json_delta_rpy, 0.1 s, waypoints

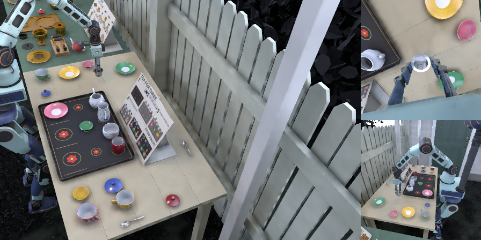R 532 125 124, 1 1 -100, 17 99 1, 57. Base. Camera 126 -1606 1443, 36 61 -70, 90 -44 9

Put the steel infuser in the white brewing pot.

{"arm": {"position": {"x": -39.2, "y": -103.3, "z": 30.0}, "rotation": {"roll": -0.3, "pitch": 0.6, "yaw": -17.3}, "grip": 0.35}, "base": {"forward": 0.0, "left": -0.3, "turn_left": 0.0}}
